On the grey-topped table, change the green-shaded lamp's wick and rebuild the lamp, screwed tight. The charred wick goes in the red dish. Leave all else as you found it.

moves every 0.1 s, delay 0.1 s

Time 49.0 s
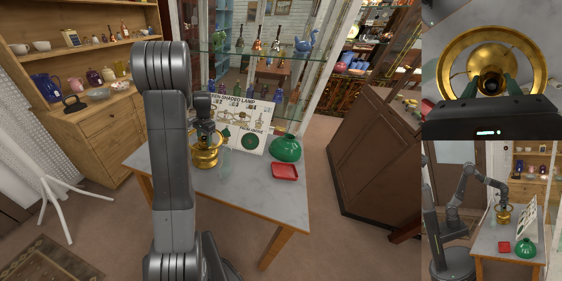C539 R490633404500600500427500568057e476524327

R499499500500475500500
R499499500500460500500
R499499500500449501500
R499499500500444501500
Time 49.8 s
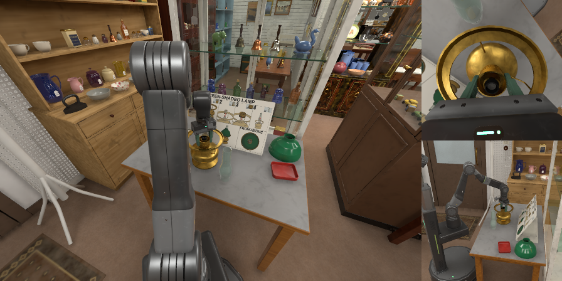C539 R490633404500600500415500447057e476524327

R499499499500442500500
R500499499500442500500
R500499499500442500500
R500499500500442500500
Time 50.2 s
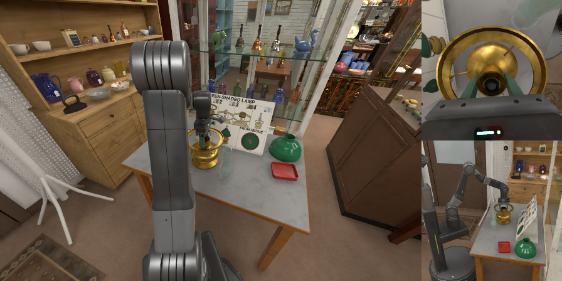C539 R490633404500600500488500401057e477524327

R500499500500443500500
R499499500500443500500
R499499500500442500500
R500499500500448500500
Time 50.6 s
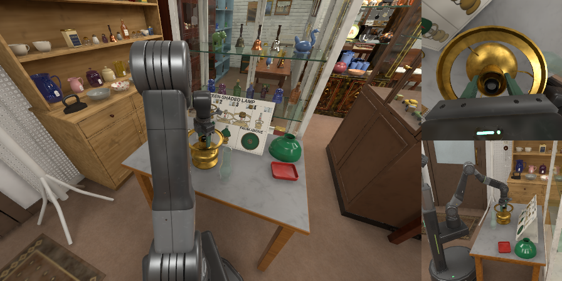C539 R490633404500600500569500427057e476524327

R500499500500458500500
R500495499500472500500
R499487499500488500500
R499478499
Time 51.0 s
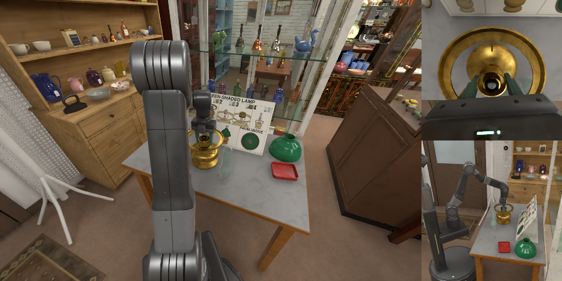C539 R490631404500600500596500474057e477524327

R500471499
R500471499
R500479499
R500487499
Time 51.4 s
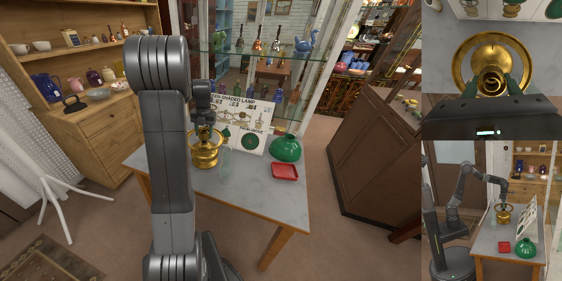C539 R490620404500600500597500474057e477522322

hold
hold
hold
hold
R494495501
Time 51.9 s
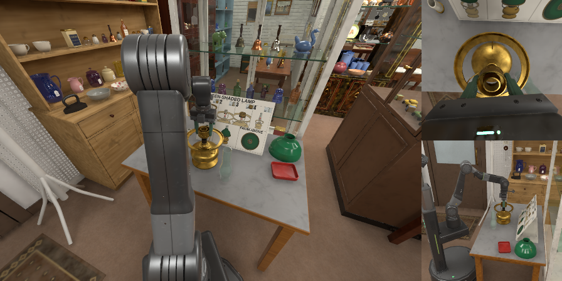C539 R490618404500600500597500474057e477521321

R488491504500501500500
R477487507500502500500
R467486509500502500500
R457487513500503500500
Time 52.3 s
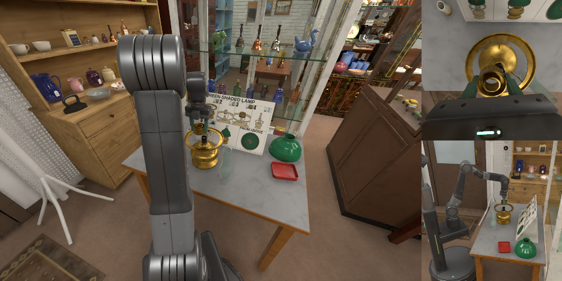C539 R483614407500600500596500472057e475522321

R450490516501504500500
R450498519501503500500
R455507521500503501500
R462518521500503501500
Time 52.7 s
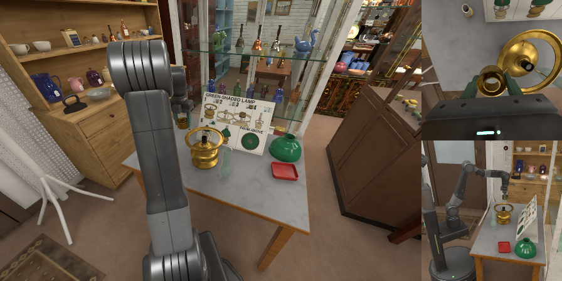C539 R462612415501600500594499467057e467524325

R469528519
R477540514501501500500
R483548509
R488549505
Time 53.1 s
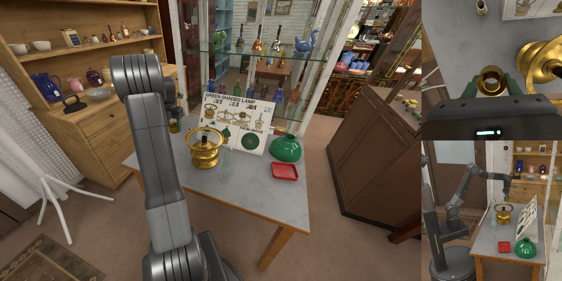C539 R449627422500600500594500465057e460531336

R493546502
R496541500
R498537499
R499532499500501500500
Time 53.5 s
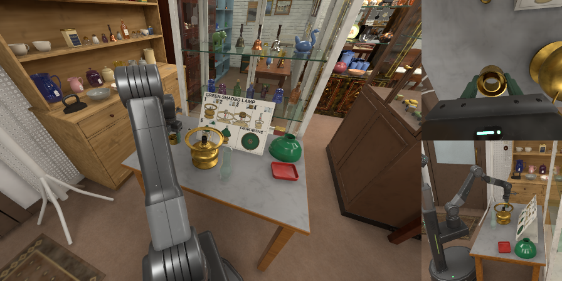C539 R446647423500600500594500465057e456539344

R500527498
R500521499
R500517499
R500512499
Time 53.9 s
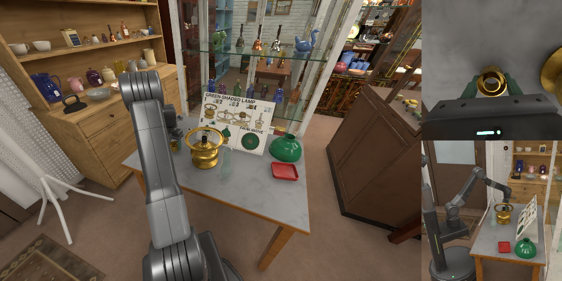C539 R446659423500600500593500464057e454544349

R500508499
R500503499
hold
hold
R500500500500500500522
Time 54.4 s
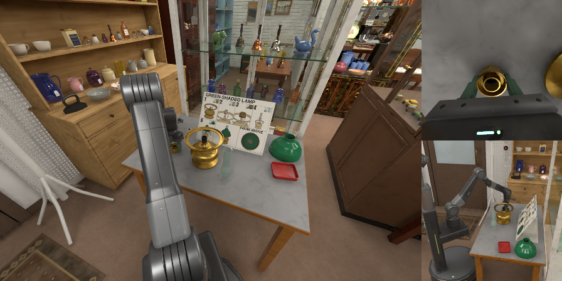C539 R446662423500600500593500464057e453545351

hold
hold
hold
hold
hold
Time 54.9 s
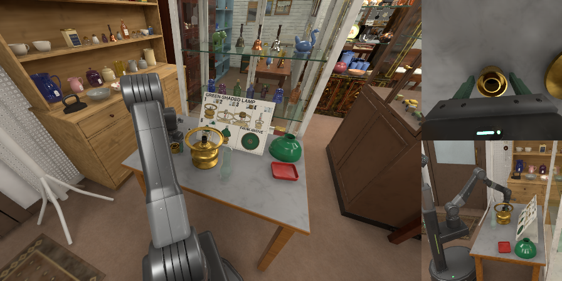C539 R446662423500600500593500464079e453546351

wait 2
R500492499
R500484499
R500473499
R501465499501500499500
R501456499502502497500
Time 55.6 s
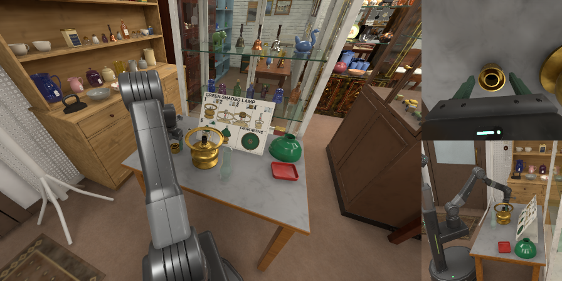C539 R446655423500600500593500464079e454543348

R501450499504504494500
R504445497508506490500
R508445494511509486500
R512452490514510484500
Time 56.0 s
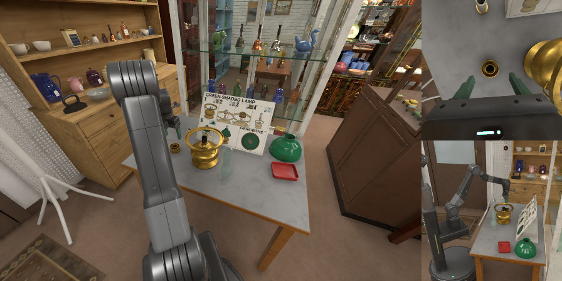C539 R447634423509599507591494458079e455534337

R519462485517509484500
R529471480520507485500
R537478476521505486500
R543485475521502489500
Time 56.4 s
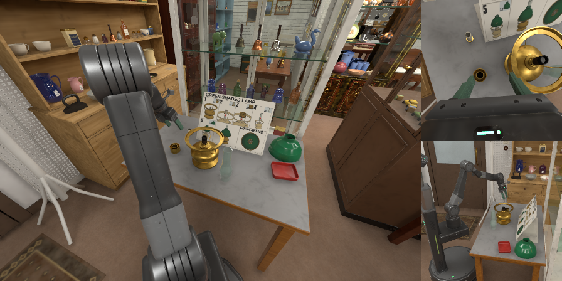C539 R455617417534590528582487444079e458524321

R546491475519499493500
R546496477515497496500
R541499481512497498500
R534502485509497499500
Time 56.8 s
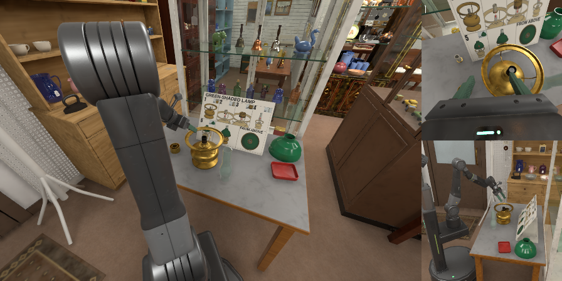C539 R475612407543574551580494441079e468516305

R527503488506497500500
R519502492504498500500
R512501496502498500500
R505500498
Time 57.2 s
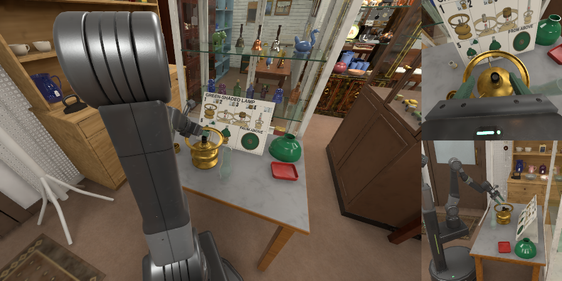C539 R487613401541568561583500444079e473515298

hold
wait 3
R500500500
hold
R500500500
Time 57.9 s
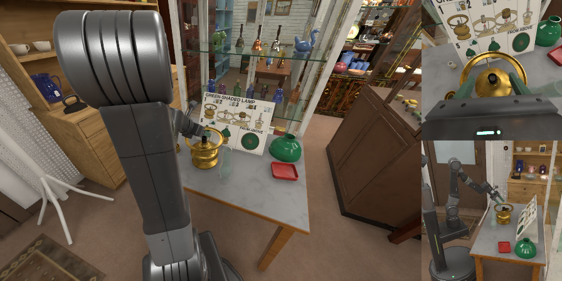C539 R488613401541568561583500445079e474514298

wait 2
R501505502500500500474
R503511504
R504516506
R505519506
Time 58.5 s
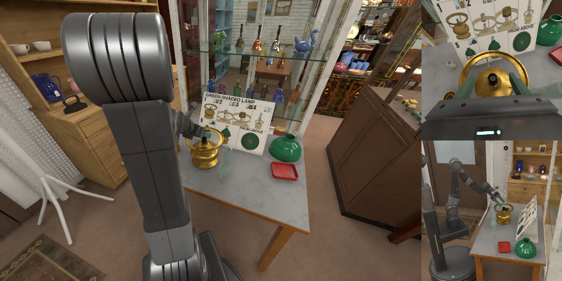C539 R489616402541568561583500445070e474515300

R505519506501500500500
R504516505
R502511503
R502507502
